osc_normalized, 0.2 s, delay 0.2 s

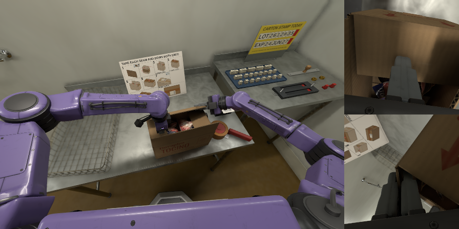R 569 -174 173, 29 82 -49, -71 -15 -69, 8. L 433 26 170, 0 0 -100, 98 19 1, 0. Base. Head -4 54. Camera 121 -5 733, 59 -4 -81, -7 -100 0

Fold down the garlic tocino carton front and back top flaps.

[0.000, 0.000, 0.000, 0.000, 0.000, 0.000, 1.00, -0.044, 0.015, 0.239, 0.005, 0.000, 0.000, -0.24, 0.000, 0.000, 0.000, 0.000, 0.000]
